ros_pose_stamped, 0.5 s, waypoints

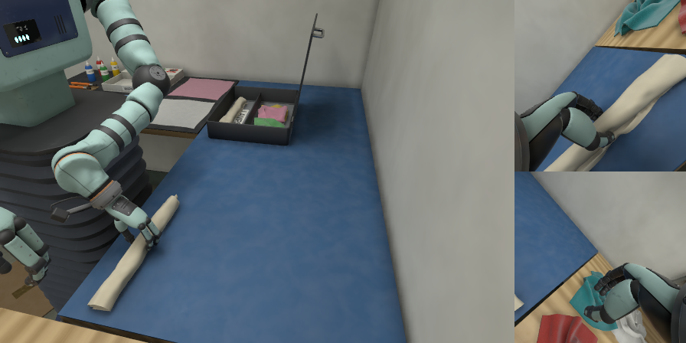R 349 -390 243, 0 0 -100, 100 9 0, 29, tips 12 19 105, 18 60 105, 3 60 105. L 305 -163 19, 3 0 -100, -100 -4 -3, 23, tips 13 -23 104, 18 -58 105, 4 -59 105. Base. Camera 662 -528 527, -21 79 -58, 97 25 0
right_pose: {position: {x: 0.3488, y: -0.3897, z: 0.2430}, orientation: {x: -0.674, y: -0.738, z: -0.002, w: 0.001}}
right_gripper: {position: 0.0291}
right_thumb: {thumb_x: 0.0124, thumb_y: 0.0186, thumb_z: 0.1046}
right_index: {index_x: 0.0179, index_y: 0.0602, index_z: 0.1054}
right_middle: {middle_x: 0.0034, middle_y: 0.0605, middle_z: 0.1050}
left_pose: {position: {x: 0.3046, y: -0.1630, z: 0.0194}, orientation: {x: -0.719, y: 0.695, z: -0.011, w: 0.007}}
left_gripper: {position: 0.0228}
left_thumb: {thumb_x: 0.0128, thumb_y: -0.0234, thumb_z: 0.1041}
left_index: {index_x: 0.0177, index_y: -0.0583, index_z: 0.1051}
left_middle: {middle_x: 0.0039, middle_y: -0.0593, middle_z: 0.1050}
base: {forward: 0.0000, left: 0.0000, turn_left: 0.000}

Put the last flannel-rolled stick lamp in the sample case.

right_pose: {position: {x: 0.3488, y: -0.3899, z: 0.2429}, orientation: {x: -0.674, y: -0.738, z: -0.002, w: 0.001}}
right_gripper: {position: 0.0292}
right_thumb: {thumb_x: 0.0125, thumb_y: 0.0184, thumb_z: 0.1046}
left_pose: {position: {x: 0.3059, y: -0.1619, z: 0.0373}, orientation: {x: -0.719, y: 0.695, z: -0.011, w: 0.008}}
left_gripper: {position: 0.0084}
left_thumb: {thumb_x: 0.0145, thumb_y: -0.0380, thumb_z: 0.0999}
left_index: {index_x: 0.0172, index_y: -0.0466, index_z: 0.1022}
left_middle: {middle_x: 0.0039, middle_y: -0.0541, middle_z: 0.1030}
base: {forward: -0.0001, left: 0.0000, turn_left: 0.000}
